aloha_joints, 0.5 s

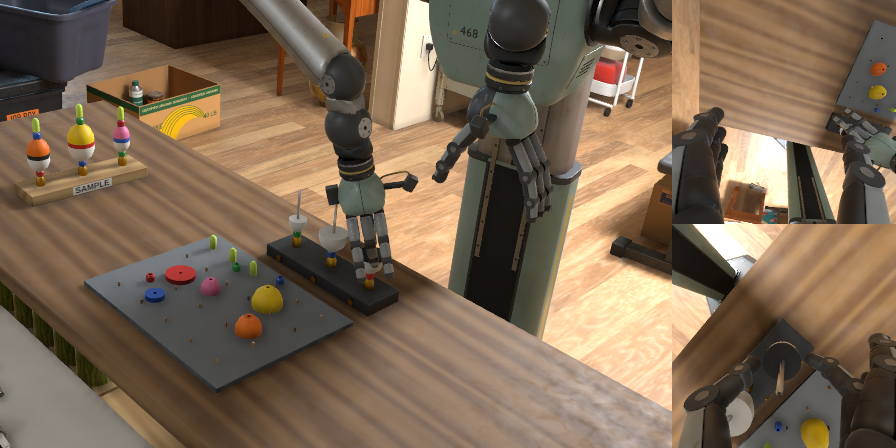R joints 94 27 -116 113 -55 4 137, 403 -52 105, -15 21 -97, 81 59 0, 51, tips 0 -37 145, 23 94 136, 0 32 147, -23 93 136. L joints 132 31 -125 104 -71 31 -112, 527 190 346, 0 0 -100, 0 -100 0, 126, tips 0 76 145, 23 -74 147, 0 -74 147, -23 -74 147. Torso joints 800. Base. Camera 1560 603 844, -75 -47 -46, -57 82 8
[2.298, 0.535, -2.175, 1.812, -1.239, 0.547, -1.963, 1.00, 0.000, 0.076, 0.145, 0.023, -0.074, 0.147, 0.000, -0.074, 0.147, -0.023, -0.074, 0.147, 1.643, 0.476, -2.029, 1.969, -0.957, 0.074, 2.394, 0.40, 0.000, -0.037, 0.145, 0.023, 0.094, 0.136, 0.000, 0.032, 0.147, -0.023, 0.093, 0.136, 0.800, 0.000, 0.000, 0.000]

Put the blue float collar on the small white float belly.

[2.299, 0.536, -2.175, 1.813, -1.239, 0.546, -1.962, 1.00, 0.000, 0.076, 0.145, 0.023, -0.074, 0.147, 0.000, -0.074, 0.147, -0.023, -0.074, 0.147, 1.678, 0.491, -2.002, 2.000, -0.986, 0.102, 2.418, 0.42, 0.000, -0.036, 0.145, 0.023, 0.102, 0.129, 0.000, 0.034, 0.147, -0.023, 0.103, 0.129, 0.800, 0.000, 0.000, 0.000]
